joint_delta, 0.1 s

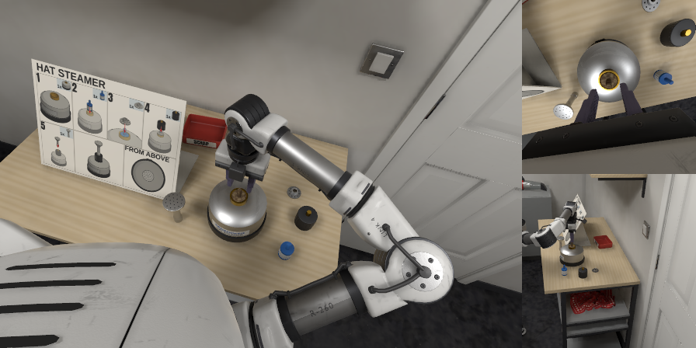R joints 53 110 -69 125 -62 95 -111, 576 97 969, 1 0 -100, 15 -99 0, 40. Torso joints 531. Base. Camera 223 -55 1548, 57 17 -81, 44 -89 12

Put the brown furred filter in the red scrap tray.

R500496493505493495502500 B500500500
